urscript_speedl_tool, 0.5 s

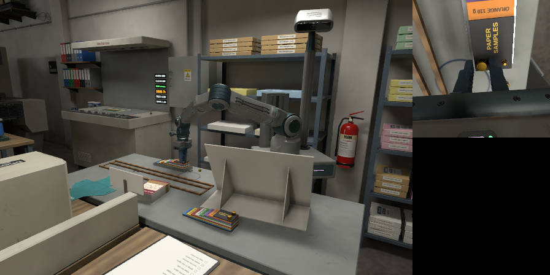R -129 474 1469, 0 100 0, 55 0 84, 23. Base. Camera 539, 0 23 97, 100 -1 0

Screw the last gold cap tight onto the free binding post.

speedl(in_tool([-0.003, 0.002, -0.017, 0.00, 0.00, -0.12]), a=5)
rq_move(207)
set_base([0.000, 0.000, 0.002])
